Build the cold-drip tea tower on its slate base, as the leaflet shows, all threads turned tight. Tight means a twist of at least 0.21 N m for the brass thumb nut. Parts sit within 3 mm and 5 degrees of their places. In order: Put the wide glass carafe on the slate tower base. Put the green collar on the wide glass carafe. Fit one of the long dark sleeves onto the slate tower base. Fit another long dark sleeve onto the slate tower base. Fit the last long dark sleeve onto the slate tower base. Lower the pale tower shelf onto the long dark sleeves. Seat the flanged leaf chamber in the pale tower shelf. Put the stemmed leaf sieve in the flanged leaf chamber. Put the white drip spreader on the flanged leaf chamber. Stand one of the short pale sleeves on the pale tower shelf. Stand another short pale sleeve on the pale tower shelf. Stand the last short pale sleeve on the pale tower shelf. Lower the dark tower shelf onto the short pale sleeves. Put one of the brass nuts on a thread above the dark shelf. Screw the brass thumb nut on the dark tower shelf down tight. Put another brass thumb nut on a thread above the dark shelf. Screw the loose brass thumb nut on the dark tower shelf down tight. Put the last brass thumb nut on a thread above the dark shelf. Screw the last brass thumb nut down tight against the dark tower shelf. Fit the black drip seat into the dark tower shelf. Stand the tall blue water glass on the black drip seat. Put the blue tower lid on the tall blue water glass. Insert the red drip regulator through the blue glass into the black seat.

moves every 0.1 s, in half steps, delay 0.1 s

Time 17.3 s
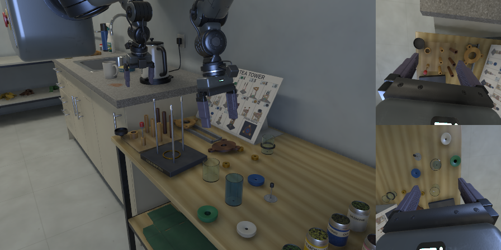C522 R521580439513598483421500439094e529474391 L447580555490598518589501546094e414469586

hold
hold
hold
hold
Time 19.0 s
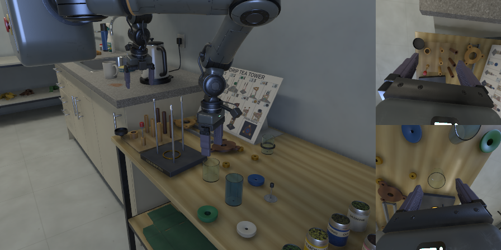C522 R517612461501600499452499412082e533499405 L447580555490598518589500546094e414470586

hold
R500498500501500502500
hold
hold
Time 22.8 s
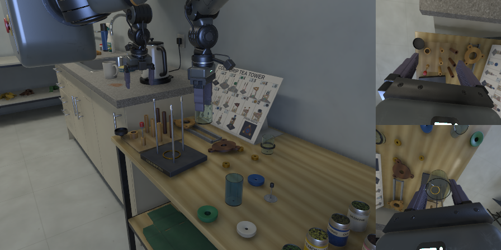C522 R509573470501600500466500406057e530474408 L447581555490598518589500546094e413470586

R437442557499462503500e488468566
R434448561501462502500
R436456560500464500500
R443468557500464500500
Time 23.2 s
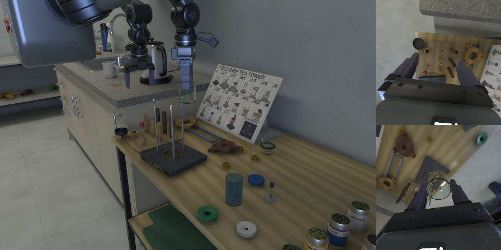C522 R495560483500600500494500400057e526467424 L447581555490598518589501546094e414470586

R450490549501466502500
R457510541501470502500
R467534529500482500500
R477552522
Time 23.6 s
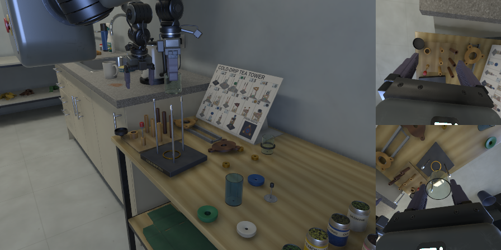C522 R484560493500600499518500402057e523467437 L447581555490598518589501546094e414470586

R488562512e498532532
R494564505
R498566501
R500566500
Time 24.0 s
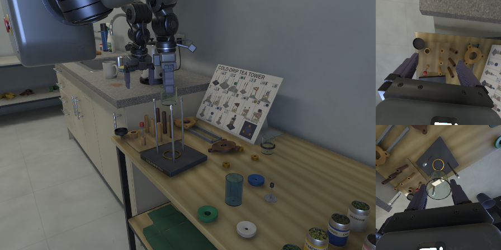C522 R482574495500600499519499402057e523476443 L447581555490598518589500546094e414470586

R500566500
R500566500
R502566499
R500564500
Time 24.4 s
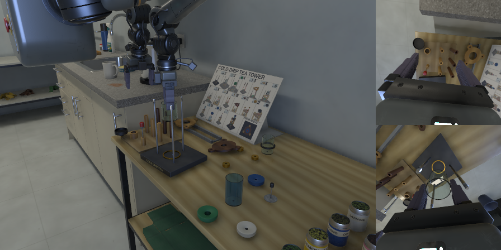C522 R482587495500600499519499402057e523484446 L447581555490598518589500546094e414470586

R499564498e495540513
R500566500e495536513
R502566499
R500564500
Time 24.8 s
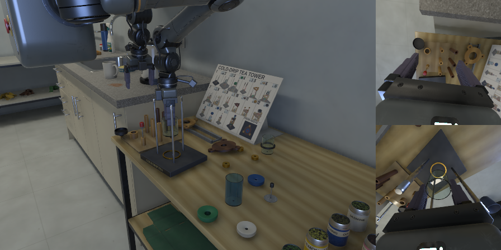C522 R482603495500600499519499402057e522495449 L447580555490598518589500546094e413470586

R500560500
R500554500
R500536500
R500520500
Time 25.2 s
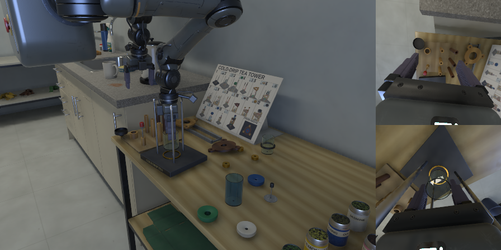C522 R482615495500600499519499402057e521503450 L447581555490598518589501546094e413470586

R500510500
R500508500
hold
hold
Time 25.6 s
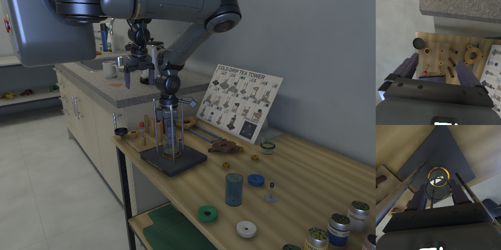C522 R482619495500600500519500402057e521505451 L447581555490598518589500546094e413470586

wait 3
R500502500
R499504498
R499506498
R502508499502500499500
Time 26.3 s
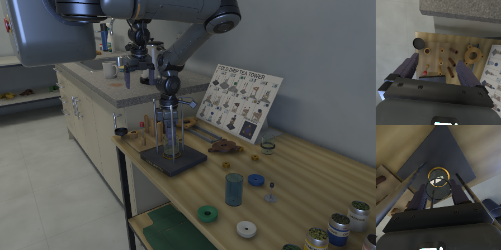C522 R482619495500600500519500402057e520506451 L447581555490598518589500546094e413470586

R502510499
R499508498
R498508501
R500508500
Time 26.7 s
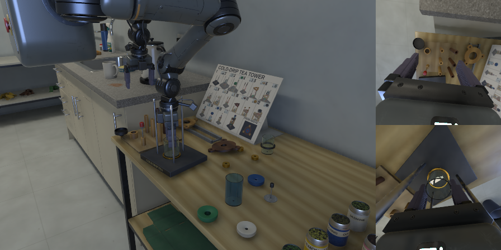C522 R482621495501600500519500402057e520507450 L447581555490598518589500546094e413470586

R500506500
hold
hold
R500500500
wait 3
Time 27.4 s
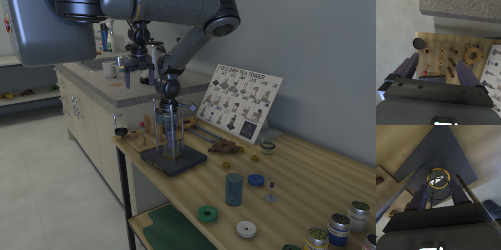C522 R482622495501600500519500402057e520507450 L447581555490598518589500546094e413470586

R500500500500500500510
R500500500500500500507
hold
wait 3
R500492500
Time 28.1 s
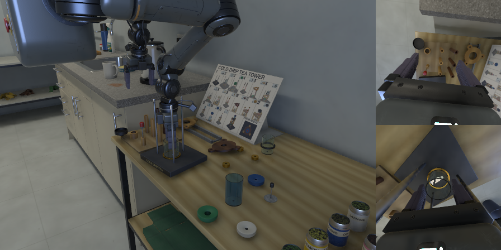C522 R482622495501600500519500402064e520507451 L447581555490598518589500546094e413470586

R500470500
R502446499
R501426497
R500414500
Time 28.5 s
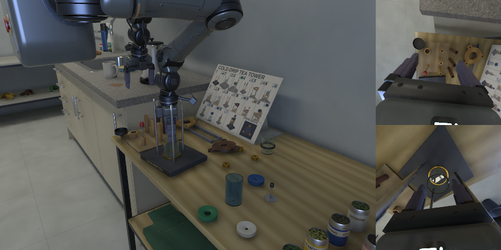C522 R482613495501600501519500402064e521503449 L447581555490598518589500546094e413470586

R500412500e508438489 Le500498500
R500412500e504438489
R500412500e506438484
R501414497e501440484
